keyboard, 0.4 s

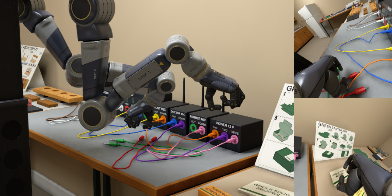R 228 294 1263, 16 97 19, 99 -15 -8, 12, tips 17 28 106, 17 66 107, 6 43 74, -10 40 66, -21 39 60. L -28 455 1645, 6 98 21, 96 0 -27, 12, tips 17 -28 106, 17 -66 108, 7 -44 74, -10 -41 65, -21 -39 59. Base. Camera 504, 0 20 98, 100 0 0

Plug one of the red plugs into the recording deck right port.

R> w1 L> a5 f30 w1 q1 x1
